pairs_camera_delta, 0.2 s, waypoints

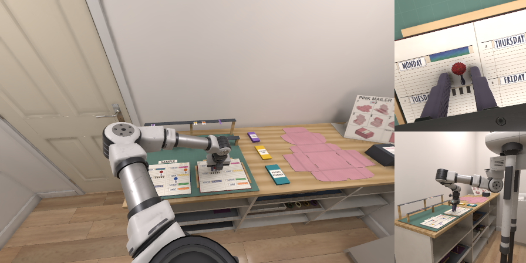R 100 202 721, -1 64 77, 100 -6 6, 29. Base. Camera 1477, 0 -78 -63

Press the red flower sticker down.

position x=+0 y=+0 z=+0 rotation rx=+0.4 ry=+0.2 rz=-0.1 | base forward=+0 left=+0 turn_left=+0.0
